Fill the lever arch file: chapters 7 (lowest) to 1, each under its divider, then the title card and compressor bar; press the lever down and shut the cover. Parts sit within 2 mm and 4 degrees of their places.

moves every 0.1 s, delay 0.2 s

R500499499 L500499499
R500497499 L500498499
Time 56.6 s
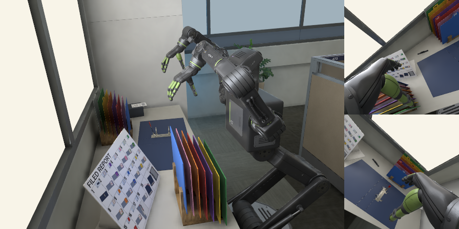C523 R497583635499600500402499480096t515488623i521606624m504606625r487607622l472604602e570577678 L506593541501600500598499520096t515512623i521394624m504394625r487393622l472396602e553562473

R500493499e500494500 L500494499e500494500
R500487498e500488501 L500487499e500487500
R500482498e500483501 L500481499e500481500
R500478499e500479500 L500478499e500479501
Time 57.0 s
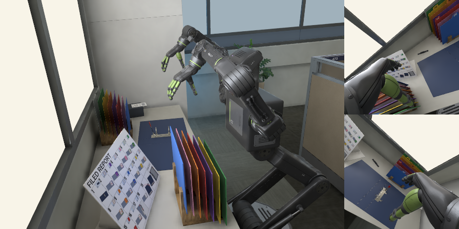C523 R497580635499600500402499480096t515488623i521606624m504606625r487607622l472604602e570574677 L506590541501600500598499520096t515512623i521394624m504394625r487393622l472396602e553559473

R500473499e500476498 L500473499e500478502
R500474499e500477499 L500475499e500478501
R500477499e500478500 L501477499e500478500
R500478499e500479501 L501479498e500478500
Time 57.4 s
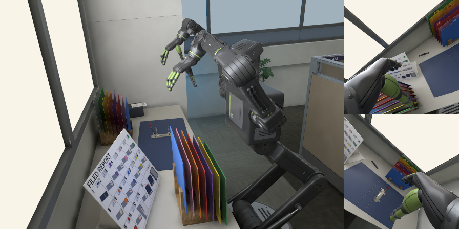C523 R497569635499600500402499480096t515488623i521606624m504606625r487607622l472604602e570565677 L506579541501600500598499520096t515512623i521394624m504394625r487393622l472396602e553550474

R501476499e500478500 L500477498e500478500
R501476498e500478500 L500477499e500478501
R500479498e500480501 L500479499e500479501
R500480499e500480501 L501480499e500479500
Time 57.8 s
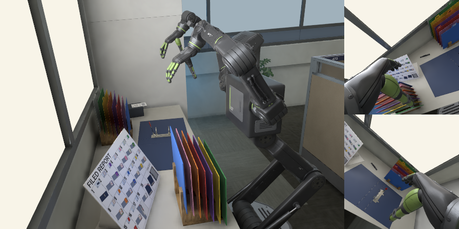C523 R497560635499600500402499480096t515488623i521606624m504606625r487607622l472604602e570555677 L506570541501600500598499520096t515512623i521394624m504394625r487393622l472396602e553540474

R500478499e500479500 L501478499e500479500
R501477499e500479500 L500477499e500479501
R501479499e500481501 L500479499e500480500
R501479499e500481501 L501480499e500480500
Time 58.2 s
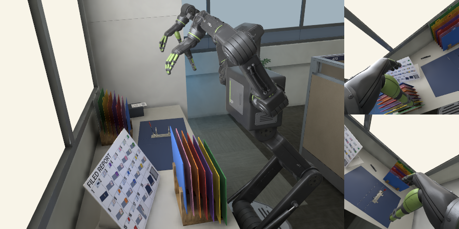C523 R497550635499600500402499480096t515488623i521606624m504606625r487607622l472604602e570546677 L506559541501600500598499520096t515512623i521394624m504394625r487393622l472396602e553531474

R501479499e500480500 L501480499e500480500
R501479499e500480500 L501480499e500480500
R501481498e500482501 L501481498e499480500
R501485498e499484503 L501485498e499481499
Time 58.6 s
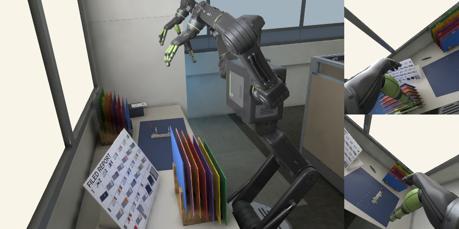C523 R497541635499600500402499480096t515488623i521606624m504606625r487607622l472604602e570537677 L506551541501600500598499520096t515512623i521394624m504394625r487393622l472396602e553522474

R501491499e499490503 L501491499e499487499
hold
hold
hold
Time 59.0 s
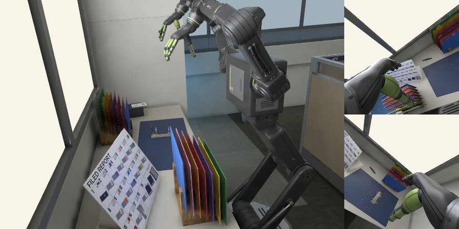C523 R496539635499600500402499480096t515488623i521606624m504606625r487607622l472604602e570533678 L506548541501600500598499520096t515512623i521394624m504394625r487393622l472396602e553517473

hold
hold
B499501500
B497505500
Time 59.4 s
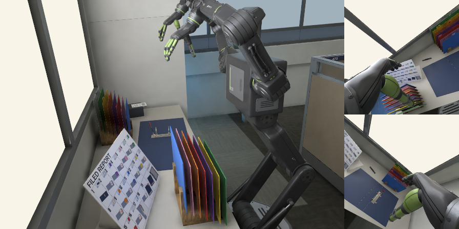C523 R497538635499600500402499480096t515488623i521606624m504606625r487607622l472604602e570533678 L506548541501600500598499520096t515512623i521394624m504394625r487393622l472396602e553517473

B493512499
R503497497 B488519499
B483526499
B478533498
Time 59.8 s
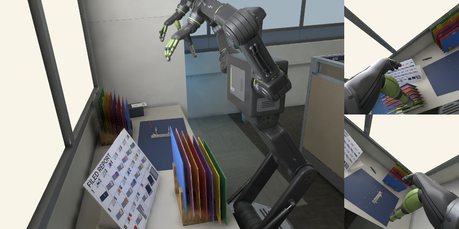C523 R501539631500600500402500480096t515488623i521606624m504606625r487607622l472604602e574532674 L510548536501600500598499520096t515512623i521394624m504394625r487393622l472396602e557517469

B475539497
B472544497
B469549497
B466553497
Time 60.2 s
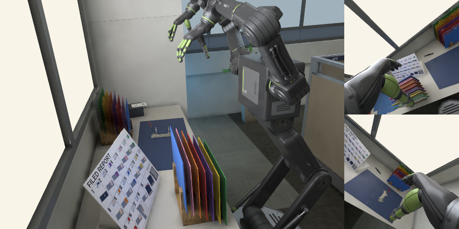C523 R515538618499600500402499481096t515488623i521606624m504606625r487607622l472604602e589532660 L523548523501600500598499519096t515512623i521394624m504394625r487393622l472396602e570517455

B464555497
B463557497
B462559497
B462560497
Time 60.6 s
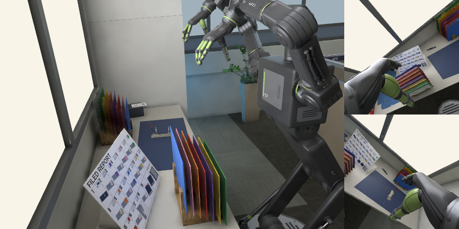C523 R537538596499600500402499482096t515488623i521606624m504606625r487607622l472604602e609532640 L545548501501600500598499518096t515512623i521394624m504394625r487393622l472396602e588517436

B462560497
B463559496
B464556496
B466553497
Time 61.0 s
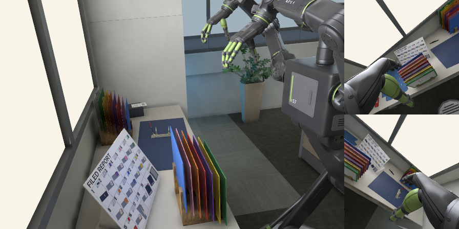C523 R556538577499600500401499483096t515488623i521606624m504606625r487607622l472604602e631533617 L563548482501600500599499517096t515512623i521394624m504394625r487393622l472396602e608517414

B468549498
B471545498
B475540497
B479534498
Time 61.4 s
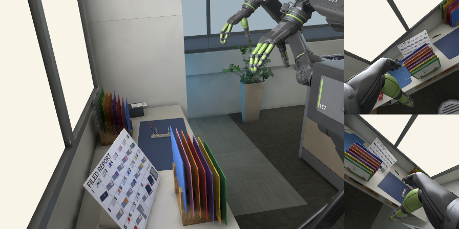C523 R574538558499600500401499484096t515488623i521606624m504606625r487607622l472604602e649533599 L581548464501600500599499516096t515512623i521394624m504394625r487393622l472396602e624517395

B482527498
B486521499
B491514499
B496506500
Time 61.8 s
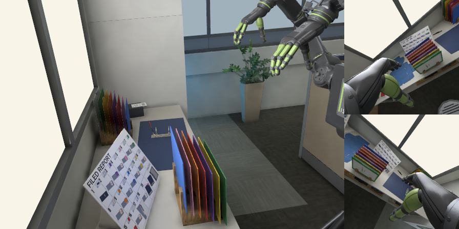C523 R585538547499600501401499484096t515488623i521606624m504606625r487607622l472604602e660533588 L591548453501600500599499516096t515512623i521394624m504394625r487393622l472396602e634517384

hold
hold
hold
hold
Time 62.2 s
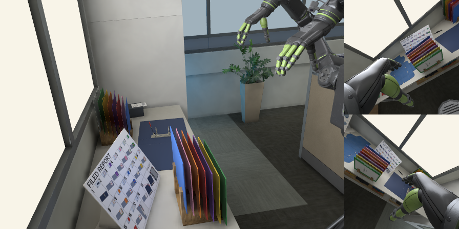C523 R586538547499600500401499484096t515488623i521606624m504606625r487607622l472604602e661533586 L591548452501600500599499516096t515512623i521394624m504394625r487393622l472396602e635517383

hold
hold
hold
hold
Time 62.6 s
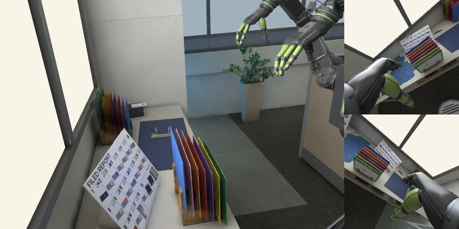C523 R586538547499600500401499484096t515488623i521606624m504606625r487607622l472604602e661532586 L591548452501600500599499516096t515512623i521394624m504394625r487393622l472396602e635517383

L500499500
Rt500502501i500498501m500498500r500498500l500498501
Rt500512501i500488501m500488500r500488500l500491505 L501501495500502500500
Rt500511501l500492504 L501504490501504501500t500498501i500502501m500502500r500502500l500502501
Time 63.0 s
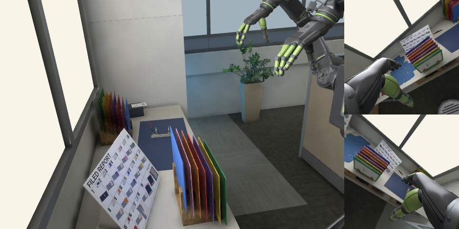C523 R585538547499600500401499484096t515488623i521605624m504606625r487606622l472604603e661533586 L591548452501600500599499516096t515512623i521394624m504394625r487393622l472396602e635517383

Rt500513500i500488500m500488500r500489500l501493503 L500508481502508501500t500489501i500512501m500512500r500512500l500509505
Rt500511500i500489500m500488500r500488500l501489503 L498512471503513502500r500512500l500508504
Rt500513500i500488500m500488500r500488500l500487502 L496517462503517503500t500487500i500512500m500512500r500512500l500507503
Rt500514500i500488500m500488500r500488500l499488501 L495522454504521503500t500488500i500511500m500512500r500512500l501511503
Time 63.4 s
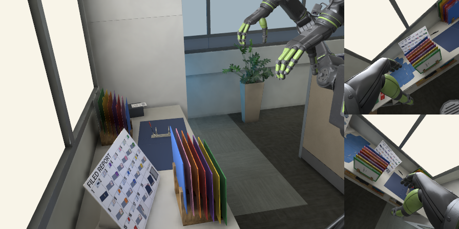C523 R586538547499600500401499484067t515506624i521587626m504588625r488589622l473588610e661533586 L590552443499600503600501500081t515502624i521406625m504405625r488404622l472404607e636523372

Rt500512500i500489500m500488500r500488500 L495526451505523504500t500487500i500512500m500512500r500512500l500513502
Rt500510500i500488500m500488500r500488500l500493499 L495528451506523504500t500486500i500512500m500512500r500512500l500512501e529555447
Rt500509500i500488500m500488500r500488500l500491499 L495529451506523505500t500488500i500511500m500512500r500512500
Rt500509500i500487500m500488500r500488500l500490500 L496530452506523506500t500490500i500512500m500512500r500512500l500507499
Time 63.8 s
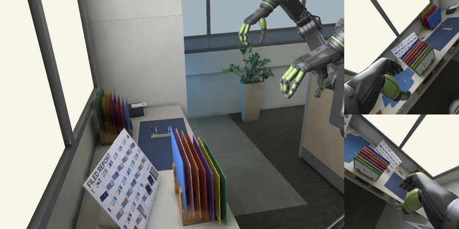C523 R585538547499600500401499484038t515520624i521572626m504573625r488574622l473576609e661533586 L587564423496599513594508467051t515486624i521420626m504419625r488419622l473420610e643545349

Rt500510500i500494500m500489500r500489500l500489500 L496531453505523506500t500491500i500505500m500510500r500507500l500507499
Rt500510500i500494500m500494500r500494500l500495500 L495532454503523506500t500498500i500506500m500505500r500505500l500503500
Rt500504500m500496500r500496500l500495500 L495532455500523507500t500497500i500503500m500503500r500503500l500503500
Rt500503500 L495532456498524508500t500499500i500502500
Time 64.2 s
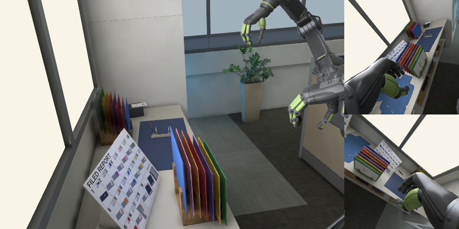C523 R586538547499600500401499484016t515531625i521563626m504562626r488562622l472565609e661533586 L584577404492597522576520439033t515478624i521429626m504430625r488429622l473426609e658565336

Rt500504499i500496499m500497499 L496529460498522507500t501490498i500505499m500504499
Rt500502500i500499500m500499500 L497526466498518506500t500499500i500501500m500501500
L498519475498514505500t499500500m500499500
Ri500501500m500501500 L498512483498510504500t499503501i500498500
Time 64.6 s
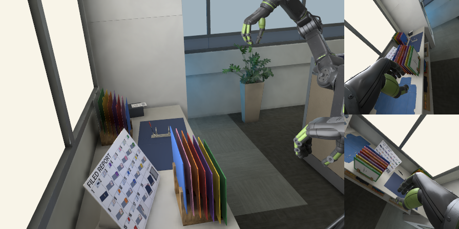C523 R586538546499600500401499484010t515534624i521559625m504559625r488561622l472563609e661533586 L582588389489597523555525421024t516472623i521433625m504433625r488430622l473428609e664573334

L499506491499505502500m500499500
Li500499500
hold
hold
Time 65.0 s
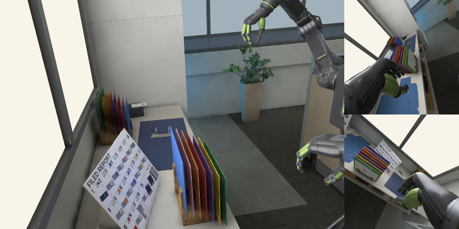C523 R586538547499600500401499484012t515533625i521560625m504560625r488561622l472563609e661533586 L581592384488597523547526416029t515475624i521431625m504431625r488430622l473428609e664575334

hold
hold
R502499500 L501498501
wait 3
R500499501 L501499500
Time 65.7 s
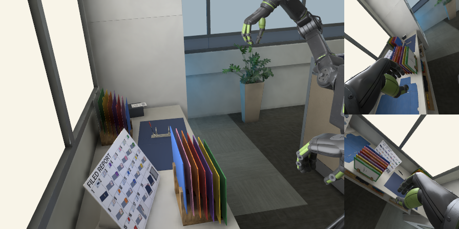C523 R586538546499600500401499484012t515533625i521560625m504560625r488561622l472563609e661533586 L581592384488597523547526416029t515475624i521431625m504431625r488430622l473428609e664574334

R499500505499502500500
R497503511497504501500
R495507517494506501500
R492512522492508501500
R489516526491511500500 L501499501
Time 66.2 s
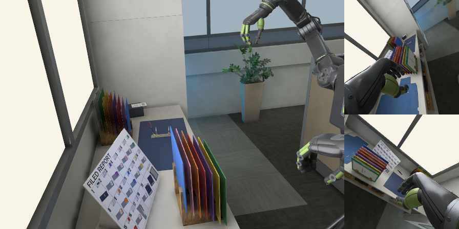C523 R584540550498600496401498490012t515533625i521560625m504560625r488561622l472563609e661536589 L581592384488597523547526416029t515475624i521431625m504431625r488430622l473428609e664574334

R486520528489512500500
R482525529488513500500
R479532527487513499500
R475537522487513498500
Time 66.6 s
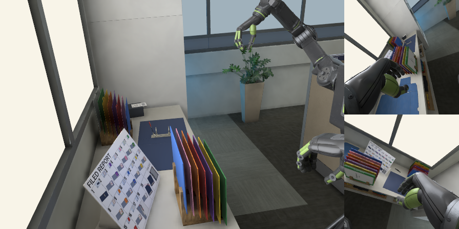C523 R577550563495597477401497510012t515533625i521560625m504560625r488561622l472563609e658549595 L581592384488597523547526416029t515475624i521431625m504431625r488430622l473428609e664574334

R471542515487513498500e482540508
R467546507488512497500e477542505
R463550497491510496500e469543500
R459555486495507496500e464544496
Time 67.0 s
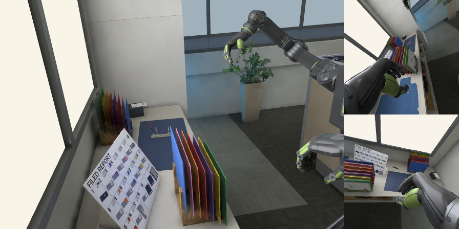C523 R565566569493592461403504526012t515533625i521560625m504560625r488561622l472563609e650567599 L581592384488597523547526416029t515475624i521431625m504431625r488430622l473428609e664574334

R458559475501503497500e460542490
R458557464506500499500e458537484
R460552453509497501500e457535479
R463545444511495504500e458529475
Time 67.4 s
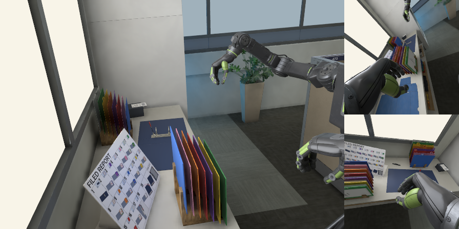C523 R546591560495592460405509531012t515533625i521560625m504560625r488561622l472563609e633585595 L581592385488597523547526416029t515475624i521431625m504431625r488430622l473428609e664574334

R467537437512493506500e457524470
R473528431512491508500e459520467
R478519428512490511500e461516464
R483511427512490513500e465510464 Le500496501
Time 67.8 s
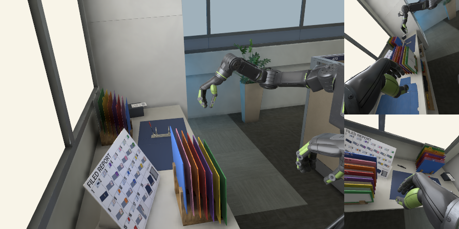C523 R530608534492597475403498522012t515533625i521560625m504560625r488561622l472563609e614596582 L581592384488597523547526416029t515475624i521431625m504431625r488430622l473428609e664575334

R489504428510489513500e468507463
R494499432509489513500e473506465
R498496437508490513500e477503467
R502494444506490513500e481500470
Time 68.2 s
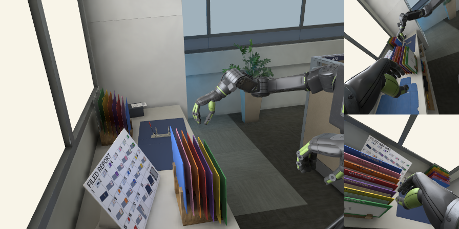C523 R523611500475596490403475503012t515533625i521560625m504560625r488561622l472563609e600599567 L581592384488597523547526416029t515475624i521431625m504431625r488430622l473428609e665573334

R504492453505491512500e485499475
R505493462504493510500e488499479
R505494471503494507500e491498483
R505495481501496505500e495499489
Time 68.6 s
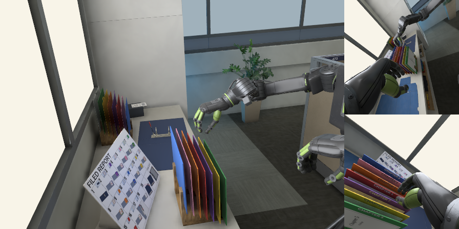C523 R523608481461592494409461489012t515533625i521560625m504560625r488561622l472563609e593599555 L581592384488597523547526416029t515475624i521431625m504431625r488430622l473428609e665574334

R503497491
hold
R501499502500500500500
hold
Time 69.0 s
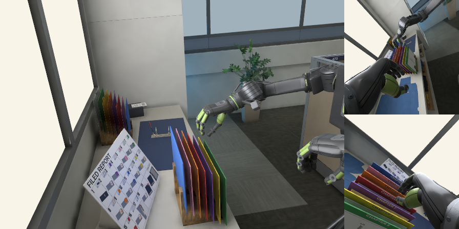C523 R524607476458591493410458486012t515533625i521560625m504560625r488561622l472563609e591599552 L581592384488597523547526416029t515475624i521431625m504431625r488430622l473428609e665573334

hold
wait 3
R500499502
hold
R501499502
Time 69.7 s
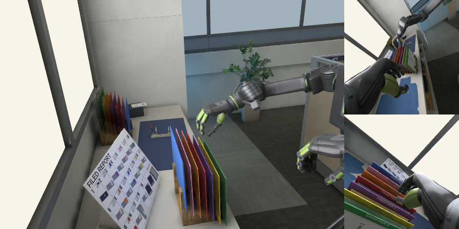C523 R524607477458591494410458486012t515533625i521560625m504560625r488561622l472563609e591599552 L581592384488597523547526416029t515475624i521431625m504431625r488430622l473428609e665573334

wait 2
R500503500
R498509499501500501500
R497514499
R497517500
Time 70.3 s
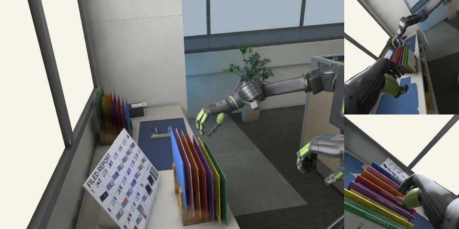C523 R523609476458591494411458486012t515533625i521560625m504560625r488561622l472563609e591599552 L581592384488597523547526416029t515475624i521431625m504431625r488430622l473428609e665573334

R497517501
R498514503499500500500
R500508503
R501502502
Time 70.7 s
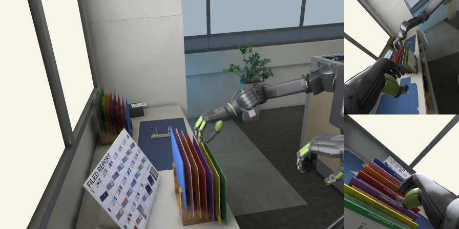C523 R522616476458590494411457486012t515533625i521560625m504560625r488561622l472563609e593603552 L581592384488597523547526416029t515475624i521431625m504431625r488430622l473428609e665573334

hold
hold
hold
R496509500499500499500
R491518498
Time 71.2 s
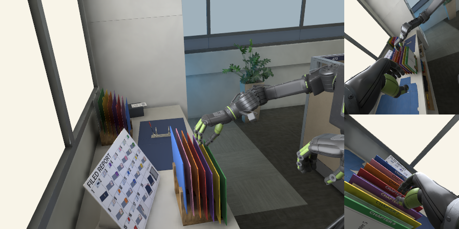C523 R522617477458590494411457486012t515533625i521560625m504560625r488561622l472563609e593604552 L581592384488597523547526416029t515475624i521431625m504431625r488430622l473428609e665573334

R493519498
R498514500e501503500
R501512501
R500511502
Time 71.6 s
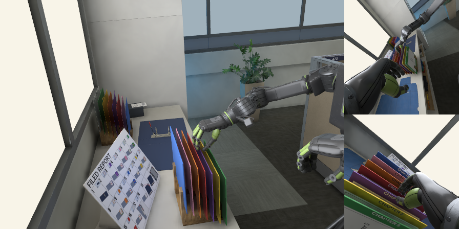C523 R519624475459591493410458486011t515533625i521560625m504560625r488561622l472563609e593606551 L581592384488597523547526416029t515475624i521431625m504431625r488430622l473428609e665573334

R500513501
R501513502t500506500i500495500m500498502r500494500l500494500
R500513502m500498501
R499513502i500495500r500494500l500494500
